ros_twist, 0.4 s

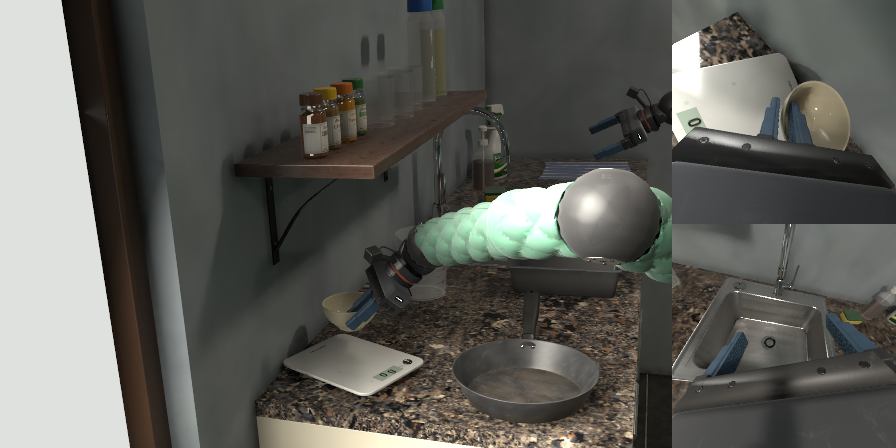R 844 -63 261, 66 63 -42, 76 -53 39, 110. L 489 822 88, 36 63 -69, 93 -25 26, 13. Camera -785 1379 665, 89 -37 -27, -40 -91 -7

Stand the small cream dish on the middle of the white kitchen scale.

right_twist: {linear: {x: -0.001, y: 0.000, z: 0.000}, angular: {x: 0.00, y: 0.00, z: 0.00}}
right_gripper: {position: 0.110}
left_twist: {linear: {x: -0.121, y: 0.083, z: -0.056}, angular: {x: 0.00, y: 0.00, z: 0.13}}
left_gripper: {position: 0.000}
